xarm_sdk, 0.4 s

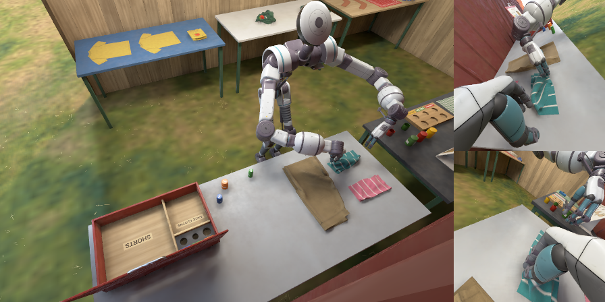R 670 5 27, 0 -1 -100, -17 99 -1, 0, tips 21 49 154, 29 65 155, 6 63 154. L 697 260 121, 0 0 -100, -39 92 0, 49, tips 21 -23 153, 30 -93 155, 6 -93 155. Base. Camera 1280 -1078 1369, -57 25 -78, 39 92 0
right.set_servo_cartesian([669.7, 5.2, 27.5, -179.7, -0.2, -170.3])
right.set_gripper_position(0)
right.move_thumb(21.3, 48.5, 154.2)
right.move_index(29.5, 64.6, 155.5)
right.move_middle(6.0, 62.6, 153.5)
left.set_servo_cartesian([696.6, 260.0, 121.3, 180.0, -0.3, -156.8])
left.set_gripper_position(354)
left.move_thumb(21.2, -23.3, 153.4)
left.move_index(30.3, -93.1, 155.0)
left.move_middle(5.5, -93.2, 154.5)
base.move(0.0, 0.0, 0.0)

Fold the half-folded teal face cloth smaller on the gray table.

right.set_servo_cartesian([674.1, -2.0, 25.7, -179.6, -0.2, -170.3])
right.set_gripper_position(4)
right.move_thumb(21.3, 44.5, 153.2)
right.move_index(29.5, 72.6, 155.5)
right.move_middle(6.0, 75.6, 154.5)
left.set_servo_cartesian([696.7, 260.1, 121.6, 180.0, -0.2, -156.8])
left.set_gripper_position(356)
left.move_thumb(21.3, -23.0, 153.5)
left.move_index(30.2, -93.2, 155.0)
left.move_middle(5.5, -93.3, 154.5)
